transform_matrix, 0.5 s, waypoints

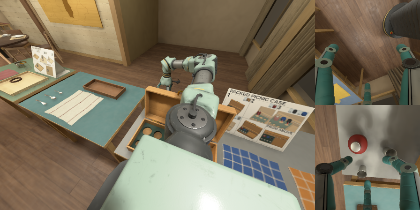R 259 -723 936, 0 0 -100, 40 92 0, 81, tips 0 -49 147, 42 24 147, -42 24 147. L 123 597 1197, 0 0 -100, 0 -100 0, 142, tips 0 82 147, 71 -41 147, -71 -41 147. Base. Head -67 46. Camera 55 -75 1483, 27 -64 -72, -92 -39 0
right matrix: -0.918 0.397 -0.003 0.259 0.397 0.918 0.000 -0.723 0.002 -0.001 -1.000 0.936; gripper: 0.081; thumb: 0.000 -0.049 0.147; index: 0.042 0.024 0.147; middle: -0.042 0.024 0.147
left matrix: 1.000 0.000 -0.002 0.123 0.000 -1.000 0.000 0.597 -0.002 0.000 -1.000 1.197; gripper: 0.142; thumb: 0.000 0.082 0.147; index: 0.071 -0.041 0.147; middle: -0.071 -0.041 0.147
base: 0.000 0.000 0.000
head: -1.166 0.799

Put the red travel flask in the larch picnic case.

right matrix: -0.918 0.397 -0.003 0.236 0.397 0.918 0.000 -0.744 0.003 -0.001 -1.000 0.951; index: 0.043 0.025 0.147; middle: -0.043 0.025 0.147
left matrix: 1.000 0.000 -0.001 0.124 0.000 -1.000 -0.001 0.598 -0.001 0.001 -1.000 1.197
base: -0.001 0.000 0.000
head: -1.164 0.798
